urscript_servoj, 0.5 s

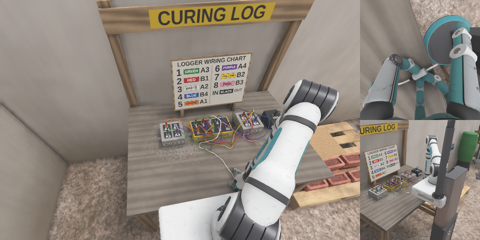R joints 46 58 130 -2 -8 -148, 276 -217 -1, 1 0 -100, -25 97 0, 12, tips 0 -14 131, 101 -33 139, 8 11 131, -7 11 131, -107 -35 135. Torso joints 884. Base. Camera 18 171 976, 63 -11 -76, -18 -98 0
servoj([0.7942, 1.0075, 2.2676, -0.0398, -0.1409, -2.5769])
rq_move(236)
set_thumb([0.000, -0.014, 0.131])
set_index([0.101, -0.033, 0.139])
set_middle([0.008, 0.011, 0.131])
set_ring([-0.007, 0.011, 0.131])
set_little([-0.107, -0.035, 0.135])
set_torso([0.884])
set_base([0.000, 0.000, 0.0000])

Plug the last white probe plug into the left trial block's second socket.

servoj([0.7837, 0.7767, 2.3969, 0.0158, -0.0465, -2.4759])
rq_move(255)
set_thumb([0.000, -0.009, 0.127])
set_index([0.100, -0.033, 0.140])
set_middle([0.006, 0.007, 0.128])
set_ring([-0.006, 0.006, 0.128])
set_little([-0.097, -0.032, 0.142])
set_base([0.000, 0.000, 0.0001])
